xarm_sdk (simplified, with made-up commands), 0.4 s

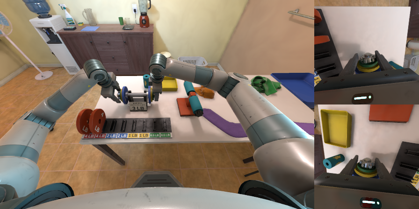R 621 0 91, 27 3 -96, -96 -1 -27, 66. L 610 240 90, 35 -3 -94, 94 1 35, 66. Base. Camera 135 0 577, 64 -1 -77, -1 -100 0
right.set_servo_cartesian([621.0, -0.5, 90.9, -164.1, 1.6, -88.9])
right.set_gripper_position(437)
left.set_servo_cartesian([609.9, 240.4, 89.7, 159.6, 1.8, 90.0])
left.set_gripper_position(440)
base.move(0.0, 0.0, 0.0)

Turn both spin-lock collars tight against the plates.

right.set_servo_cartesian([614.2, 1.0, 87.9, -175.4, 1.9, -89.7])
right.set_gripper_position(427)
left.set_servo_cartesian([615.0, 240.1, 88.9, 155.0, 1.8, 89.4])
left.set_gripper_position(427)
base.move(-0.1, 0.0, 0.0)
